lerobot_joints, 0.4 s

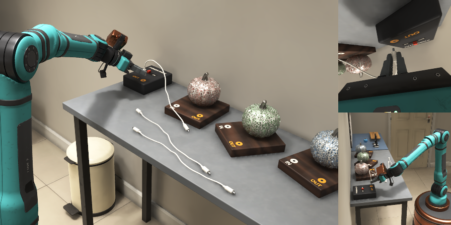R joints -28 5 107 -65 48 91, 785 213 944, 76 -36 -54, 43 90 0, 12. Camera -341 -902 1624, 67 57 -48, 66 -75 3
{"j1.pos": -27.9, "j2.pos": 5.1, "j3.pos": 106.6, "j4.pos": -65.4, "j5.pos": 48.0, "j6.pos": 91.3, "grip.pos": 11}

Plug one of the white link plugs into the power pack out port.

{"j1.pos": -28.6, "j2.pos": 5.7, "j3.pos": 107.2, "j4.pos": -66.4, "j5.pos": 48.1, "j6.pos": 93.2, "grip.pos": 0}
